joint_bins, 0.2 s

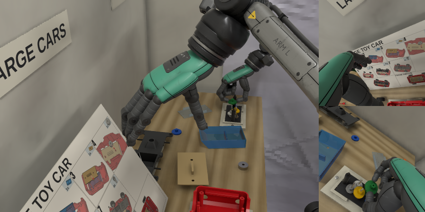R joints -36 16 66 113 73 -74 -30, 197 -552 51, 7 18 -98, 97 -23 3, 13, tips 17 27 107, 18 65 108, 6 44 68, -10 41 60, -21 40 55. L joints 100 22 -74 99 61 -97 71, 510 -10 339, 0 0 -100, -100 0 0, 96, tips 15 12 123, 21 -106 124, 4 -106 125, -13 -107 122, -28 -104 102. Torso joints 281. Base. Camera 585 465 654, -12 -86 -50, -99 15 -3

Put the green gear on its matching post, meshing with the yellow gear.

129 127 126 126 127 130 126 26 128 128 128 128 128 128 128 128 128 128 128 128 128 128 128 128 128 128 128 128 128 128 255 128 128 128 128 128 128 128 128 128 128 128 128 128 128 128 128 128 128 128
